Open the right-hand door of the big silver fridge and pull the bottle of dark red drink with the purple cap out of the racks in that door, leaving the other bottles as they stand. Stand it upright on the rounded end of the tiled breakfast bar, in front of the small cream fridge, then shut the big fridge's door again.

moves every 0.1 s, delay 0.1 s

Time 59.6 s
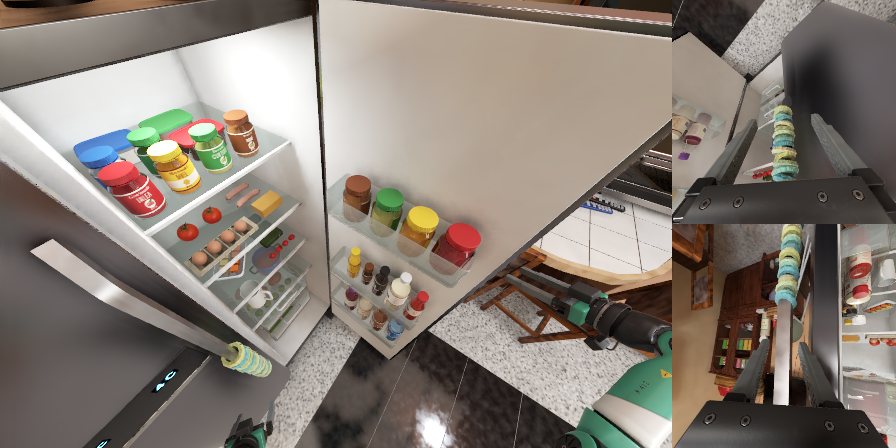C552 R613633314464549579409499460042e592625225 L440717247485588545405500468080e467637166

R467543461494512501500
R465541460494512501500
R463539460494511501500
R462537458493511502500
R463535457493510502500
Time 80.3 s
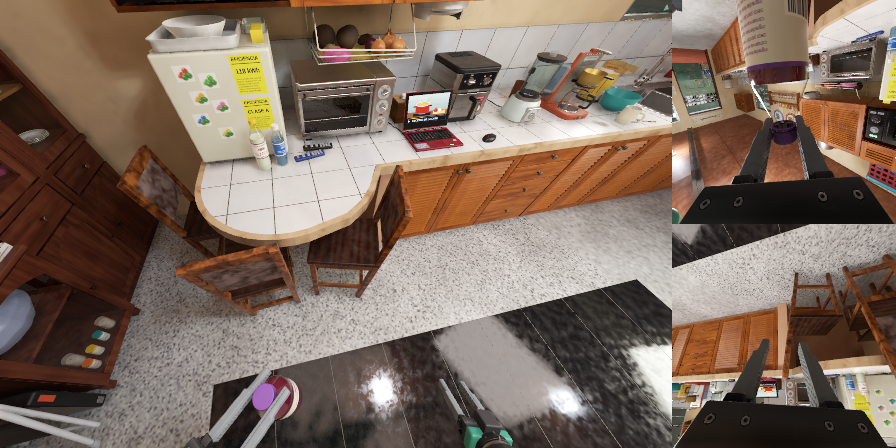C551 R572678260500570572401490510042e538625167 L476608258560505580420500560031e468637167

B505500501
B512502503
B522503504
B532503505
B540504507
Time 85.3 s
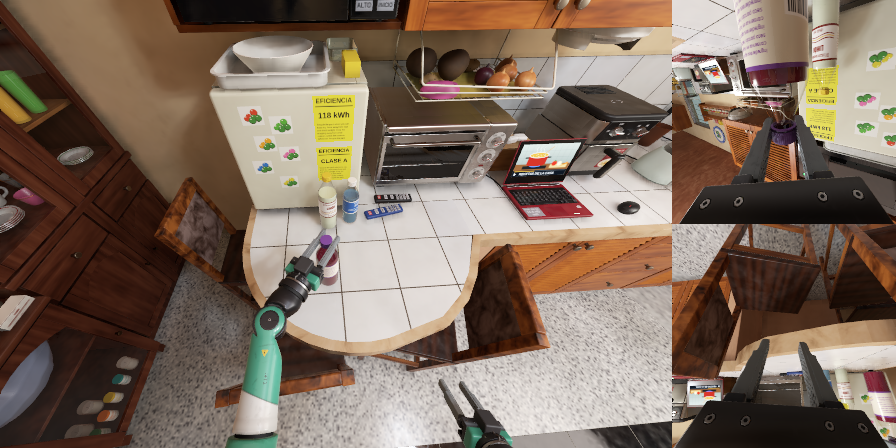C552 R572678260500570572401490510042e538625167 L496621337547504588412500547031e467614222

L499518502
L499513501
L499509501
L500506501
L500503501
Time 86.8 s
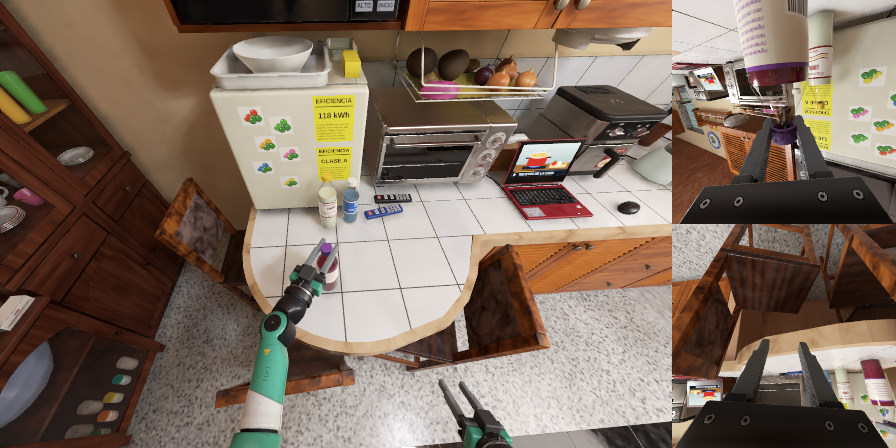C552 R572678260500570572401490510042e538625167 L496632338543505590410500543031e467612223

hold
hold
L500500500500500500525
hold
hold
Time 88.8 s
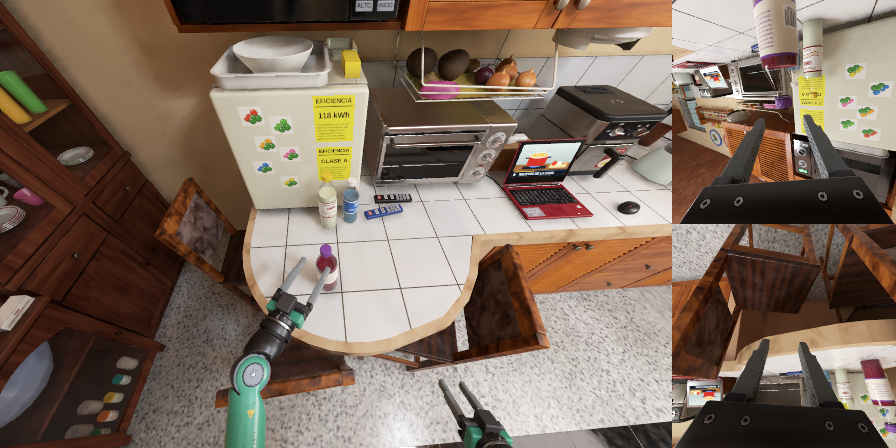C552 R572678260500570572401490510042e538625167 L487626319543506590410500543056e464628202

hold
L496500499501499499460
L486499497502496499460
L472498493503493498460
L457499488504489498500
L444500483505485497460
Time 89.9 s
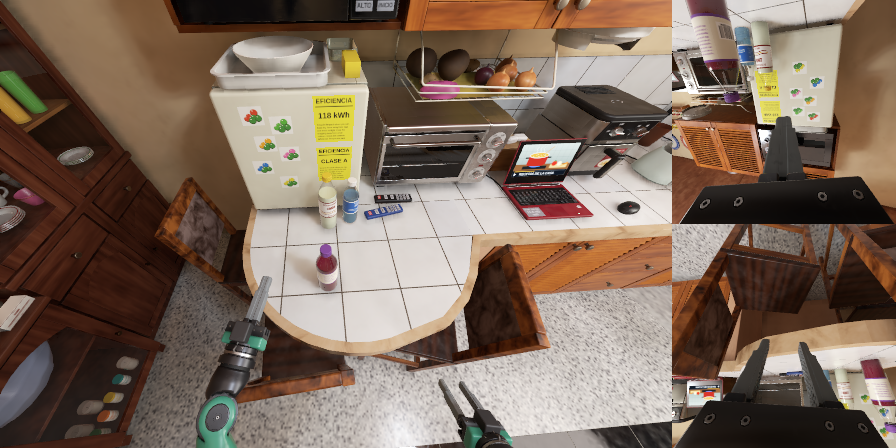C552 R572678260500570572401490510042e538625167 L454627308513495599401502514000e461634188

L423509454503473499500
L425511450502472500500
L427512446501472500500
L430513442500471500500
L433512439499471500500
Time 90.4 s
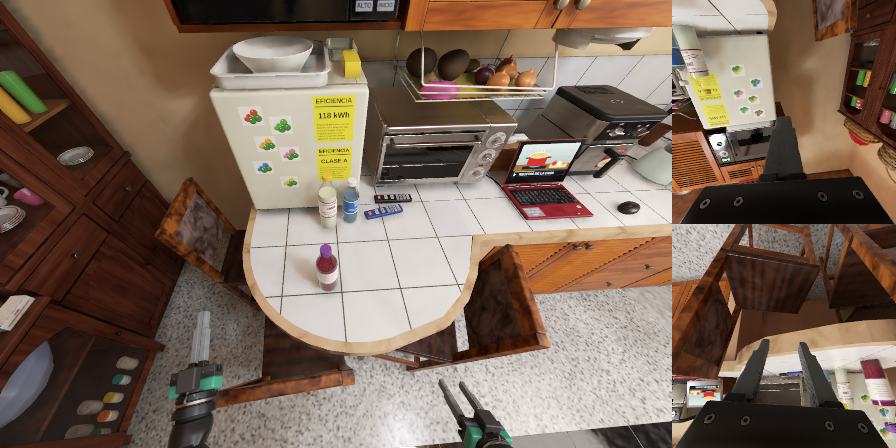C552 R572678260500570572401490510042e538625167 L421631288475491596403503475000e463636174

L437512437498471500500
L440512435498471500500
L443512431498471500500
L446513428497471500500
L450512424497470500500
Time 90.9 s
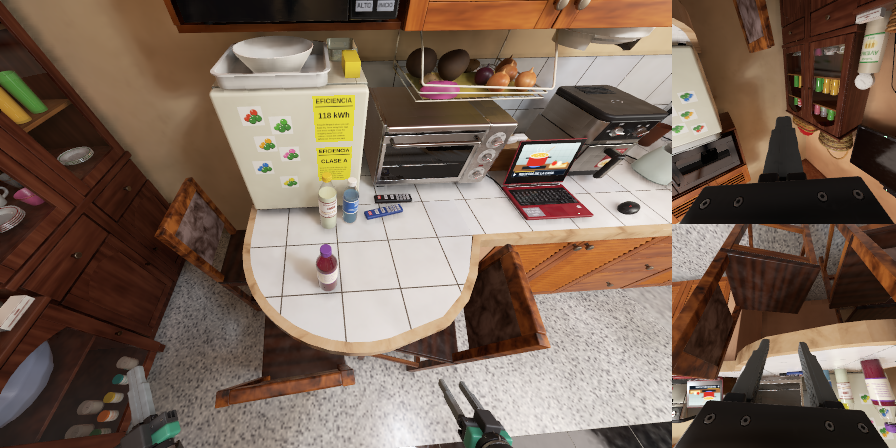C552 R572678260500570572401490510042e538625167 L394636262438493578421502438000e469636164

L453511421497470500500
L457511418497469500500
L461511416497469499500
L465510414497469498500
L469510412497469498500
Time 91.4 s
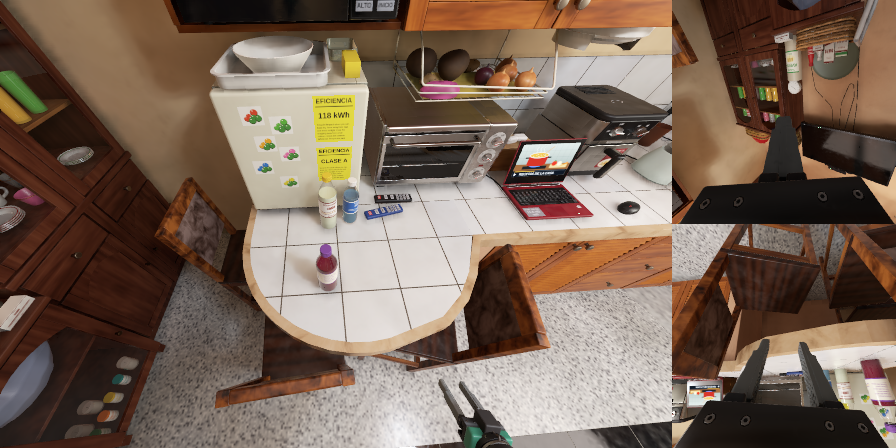C552 R572678260500570572401490510042e538625167 L374641228411496546454498411000e475636160

L474509411497468497500
L479509410497468497500
L483509409498467496500
L487509408499468495500
L492508410501468495500
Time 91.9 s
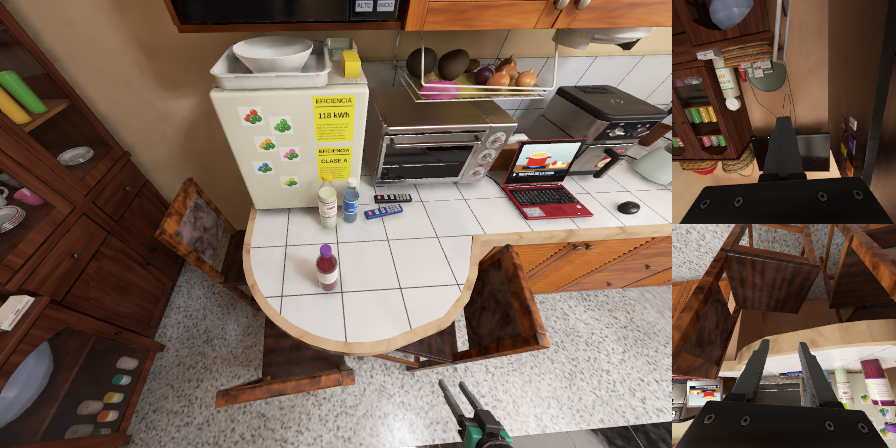C552 R572678260500570572401490510042e538625167 L363645190400501502498495400000e478635161

L496507414502470495500
L499507420503472496500
L501506427503474496500
L503505436504477496500
L504504444504479496500
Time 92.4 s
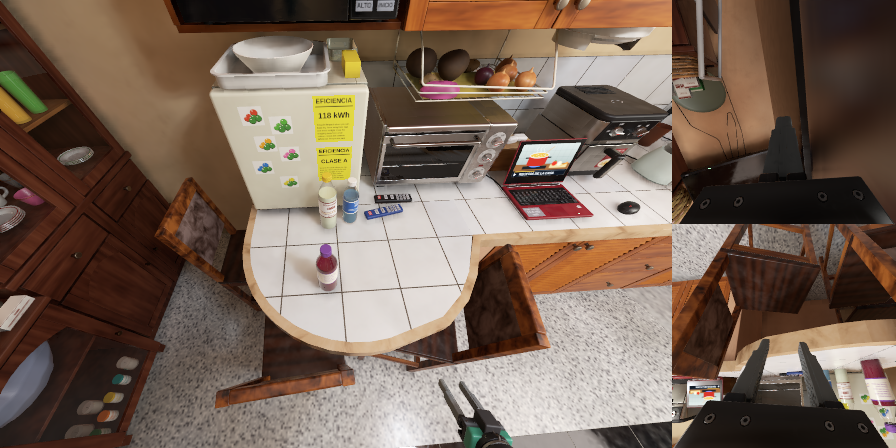C552 R572678260500570572401490510042e538625167 L360648154408508461539497408000e476636165

L504503452504483497500
L504502460504486498500
L503501469503489499500
L503501477502491499500
L501501487
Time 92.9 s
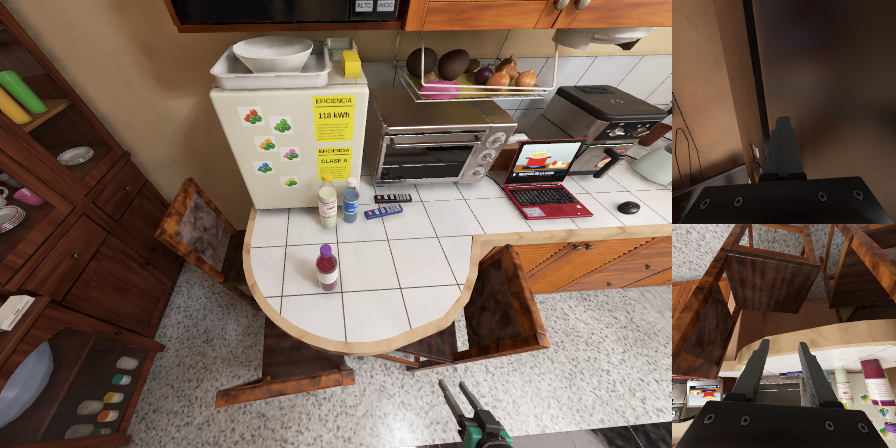C552 R572678260500570572401490510042e538625167 L362649134421514441560500420000e471636167

hold
L500500498
hold
hold
L500500499
L501500494501500500500
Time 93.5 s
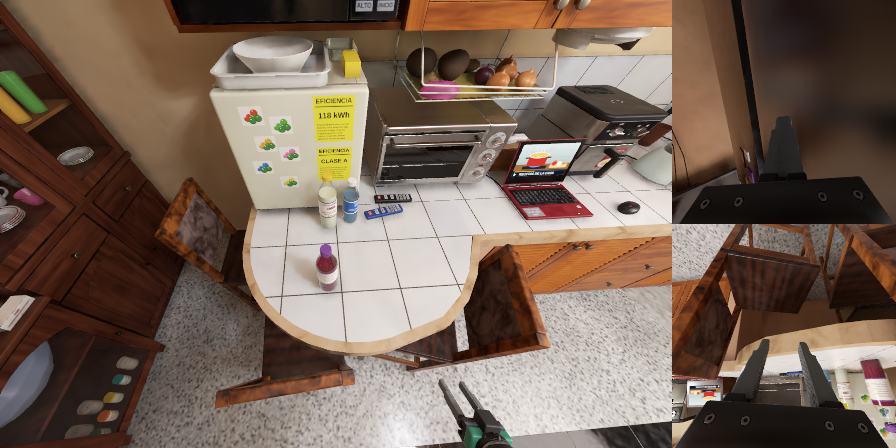C552 R572678260500570572401490510042e538625167 L362649131424515437563500423000e470636167

L501500488
L501500484
L501500482
L501500482501500499500
L501500481501499499500
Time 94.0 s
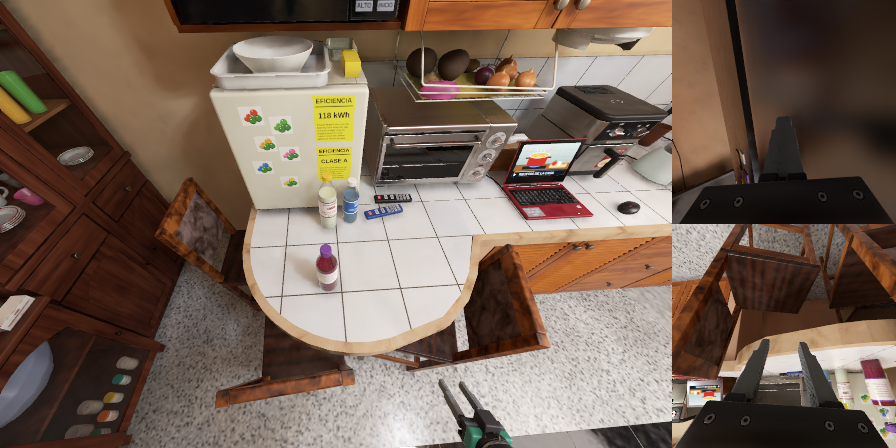C552 R572678260500570572401490510042e538625167 L362649125424516438563501423000e470636167

L501500478501499498500
L501500471501498498500
L500500465502497497500
L498500462502497497500
L497500462503497497500
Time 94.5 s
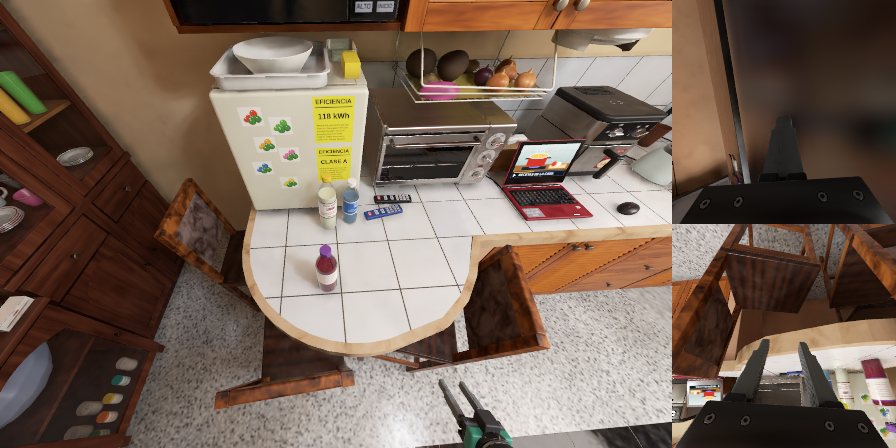C551 R572678260500570572401490510042e538625166 L362650116424519437564500423000e469637168

L495500463
L493499466502498498500
L491500467502498497500
L489499467503498497500
L487500468503498497500
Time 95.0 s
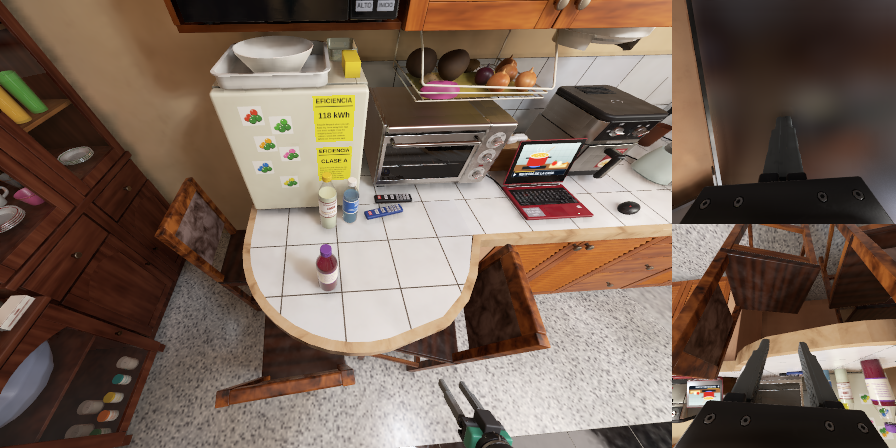C552 R572678260500570572401490510042e538625167 L360650102427524436566500425000e461636165

L485499469503498497500
L483500470502498497500
L481500471502498497500
L479500472502498498500
L479499475503498498500
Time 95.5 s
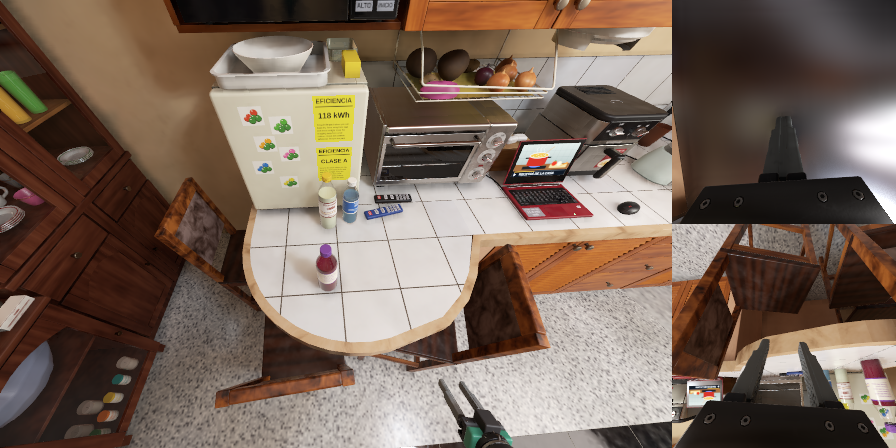C552 R572678260500570572401490510042e538625167 L352650087430530435568500427000e450634158

L479499477503498498500
L479499480502498497500
L479499482502499497500
L480500484502499498500
L480500485502499498500
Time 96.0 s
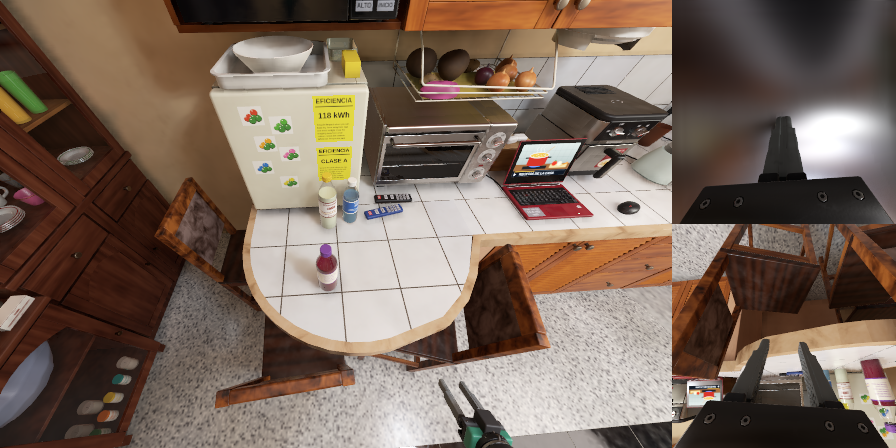C552 R572678260500570572401490510042e538625167 L344650079433534434570500428000e438629151

L481500487502499498500
L482499489502499498500
L483500491502499498500
L483500492
L484500493502499499500
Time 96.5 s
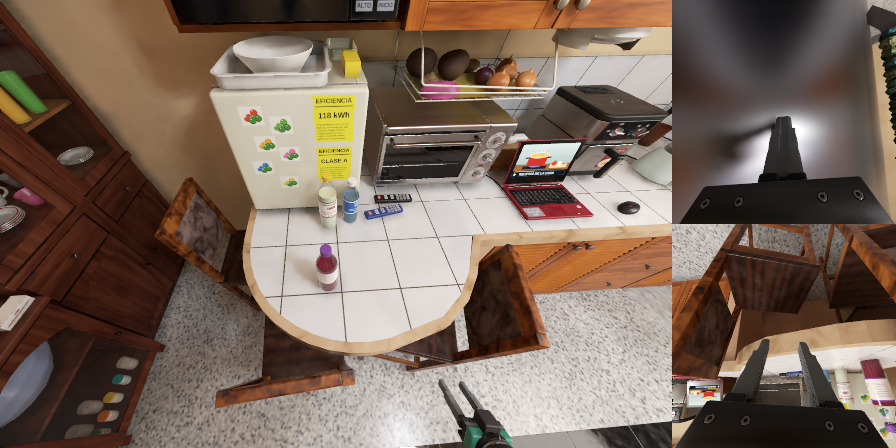C552 R572678260500570572401490510042e538625167 L335650073435538434571500430000e429622145

L485500494
L487500495501499499500
L488500496501499499500
L490499497
L491500497501500499500
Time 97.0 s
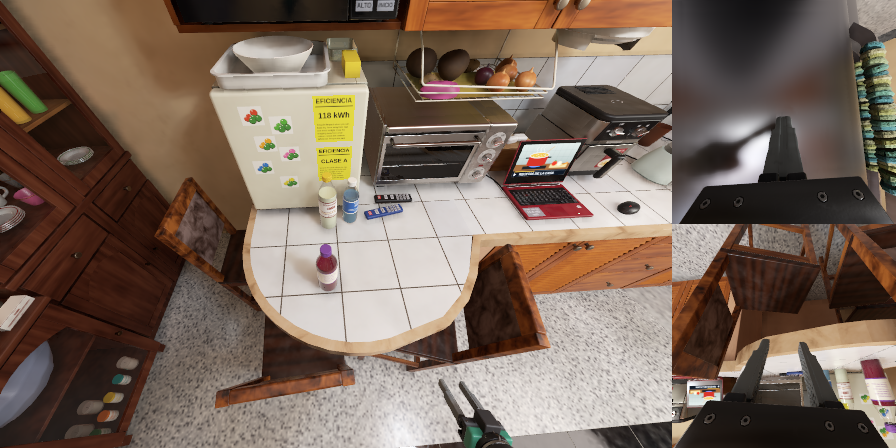C552 R572678260500570572401490510042e538625167 L329650071436540434572500431000e421616142

L492500497501500499500
L493500498
L495500499
L496500499501500499500
L497500499
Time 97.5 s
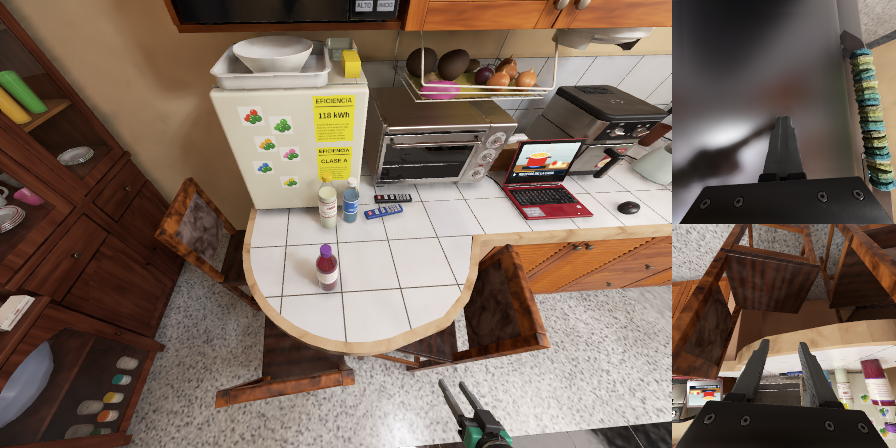C552 R572678260500570572401490510042e538625167 L326649070437541434572500431000e417611140

L496500499
L497500499
hold
hold
hold
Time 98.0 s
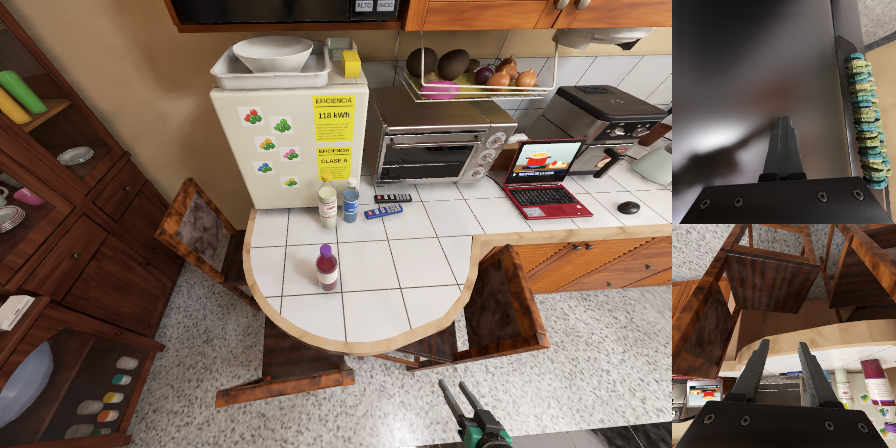C552 R572678260500570572401490510042e538625167 L325649069437542435572500431000e415609139

hold
hold
hold
hold
hold
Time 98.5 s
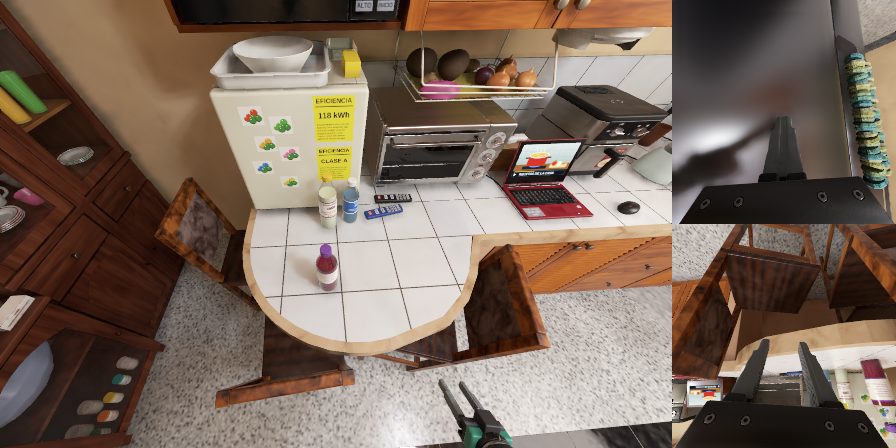C552 R572678260500570572401490510042e538625167 L325649069437542435572500431000e415609139

hold
hold
L511502506499499500540
L522505513499498500540
L533513524499498500540
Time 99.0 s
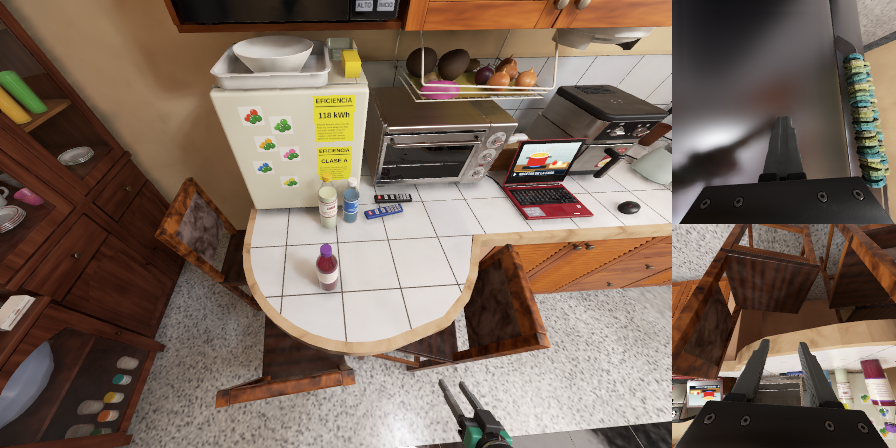C552 R572678260500570572401490510042e538625167 L326650070438542434573500431000e416610140

L538518532500499500540
L537521535501500500540
L535521535502501500540
L531520532502502499536
L528517529
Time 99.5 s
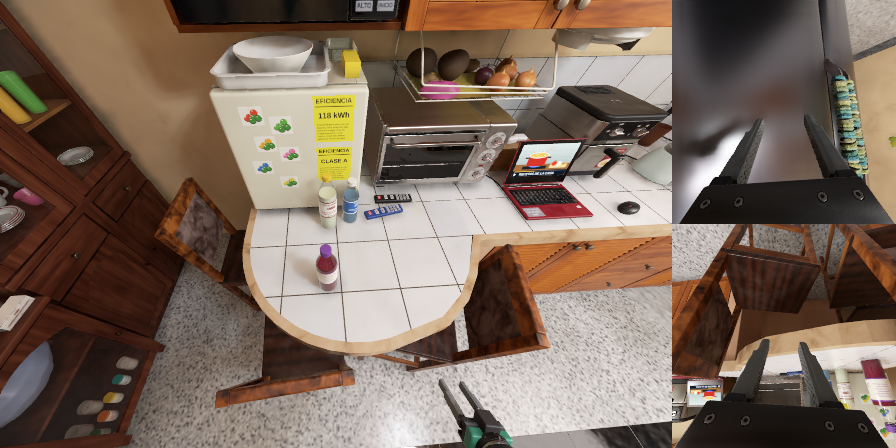C552 R572678260500570572401490510042e538625166 L340657082438543434573501432058e433627150

L524515525501501499500
L521512521501501499500
L517510516501501499500
L514507513
L508504508
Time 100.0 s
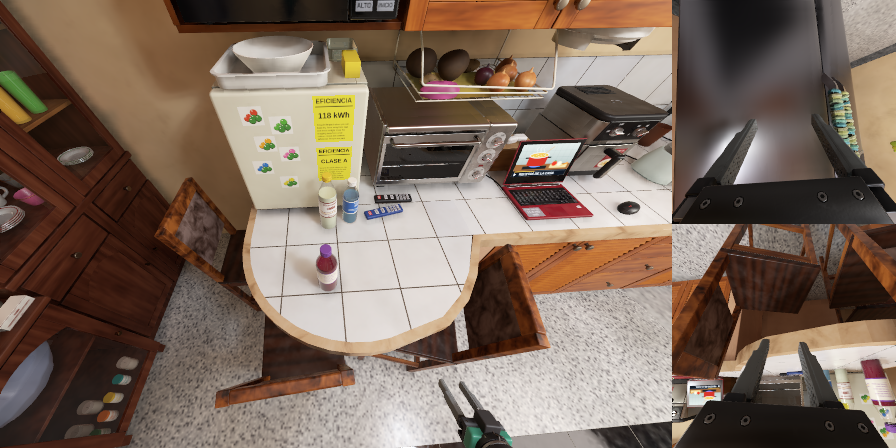C552 R572678260500570572401490510042e538625166 L351663092438545436572501430080e445633157

hold
hold
L500500500
hold
hold
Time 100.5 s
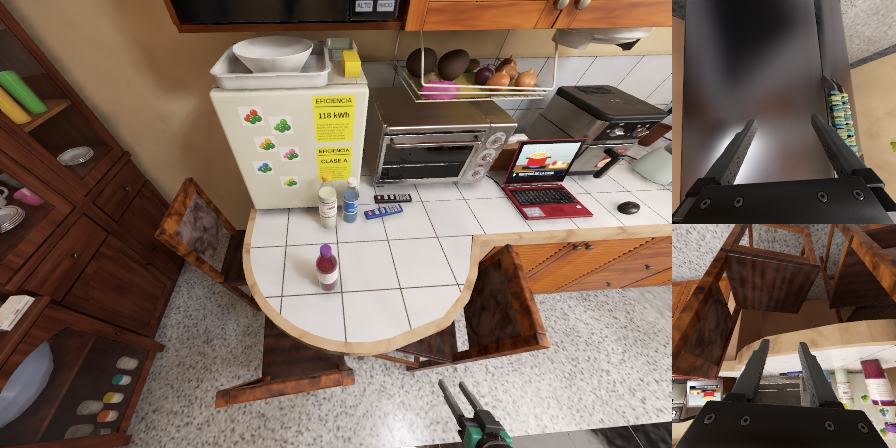C552 R572678260500570572401490510042e538625167 L353664095437545437571501430080e447634159

hold
hold
hold
hold
hold
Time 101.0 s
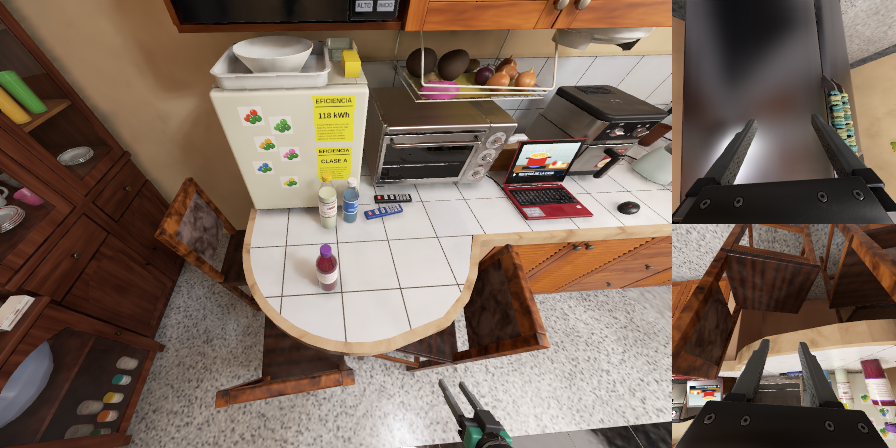C552 R572678260500570572401490510042e538625167 L353664095437545437571501430080e447634159

done
